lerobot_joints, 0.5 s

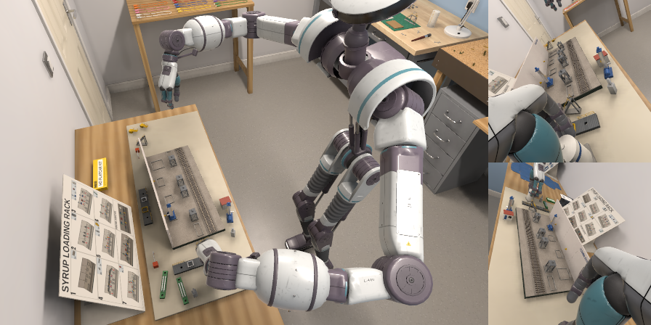R joints 53 71 -36 104 97 -67 -33, 619 -400 1084, 0 0 -100, 57 82 0, 18, tips 21 31 153, 23 85 155, 9 55 93. L joints 48 57 -37 95 93 -73 -54, 639 333 952, 0 0 -100, -26 96 0, 37, tips 22 -27 153, 30 -84 155, 6 -85 154. Torso joints 543. Base. Camera 686 809 1958, -21 -64 -74, -95 31 -1
{"right_j1.pos": 53.0, "right_j2.pos": 71.5, "right_j3.pos": -35.7, "right_j4.pos": 104.4, "right_j5.pos": 96.8, "right_j6.pos": -67.2, "right_j7.pos": -32.6, "right_grip.pos": 15, "right_thumb_x.pos": 21.5, "right_thumb_y.pos": 31.2, "right_thumb_z.pos": 153.4, "right_index_x.pos": 22.9, "right_index_y.pos": 84.6, "right_index_z.pos": 154.5, "right_middle_x.pos": 8.7, "right_middle_y.pos": 54.5, "right_middle_z.pos": 93.0, "left_j1.pos": 48.4, "left_j2.pos": 56.8, "left_j3.pos": -36.7, "left_j4.pos": 95.3, "left_j5.pos": 93.3, "left_j6.pos": -72.5, "left_j7.pos": -54.0, "left_grip.pos": 31, "left_thumb_x.pos": 21.7, "left_thumb_y.pos": -26.6, "left_thumb_z.pos": 153.2, "left_index_x.pos": 29.8, "left_index_y.pos": -84.2, "left_index_z.pos": 154.9, "left_middle_x.pos": 5.5, "left_middle_y.pos": -84.6, "left_middle_z.pos": 154.2, "t1.pos": 542.7, "forward.pos": 0.0, "left.pos": 0.0, "turn_left.pos": 0.0}

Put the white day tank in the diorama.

{"right_j1.pos": 53.0, "right_j2.pos": 71.5, "right_j3.pos": -35.7, "right_j4.pos": 104.4, "right_j5.pos": 96.8, "right_j6.pos": -67.2, "right_j7.pos": -32.6, "right_grip.pos": 15, "right_thumb_x.pos": 21.7, "right_thumb_y.pos": 31.2, "right_thumb_z.pos": 153.4, "right_index_x.pos": 22.8, "right_index_y.pos": 85.3, "right_index_z.pos": 154.5, "right_middle_x.pos": 8.8, "right_middle_y.pos": 54.6, "right_middle_z.pos": 92.7, "left_j1.pos": 49.3, "left_j2.pos": 57.3, "left_j3.pos": -36.2, "left_j4.pos": 96.0, "left_j5.pos": 93.8, "left_j6.pos": -73.7, "left_j7.pos": -53.0, "left_grip.pos": 17, "left_thumb_x.pos": 21.6, "left_thumb_y.pos": -32.8, "left_thumb_z.pos": 152.1, "left_index_x.pos": 30.1, "left_index_y.pos": -80.0, "left_index_z.pos": 153.8, "left_middle_x.pos": 5.5, "left_middle_y.pos": -83.6, "left_middle_z.pos": 154.5, "t1.pos": 542.8, "forward.pos": -0.1, "left.pos": 0.1, "turn_left.pos": 0.0}
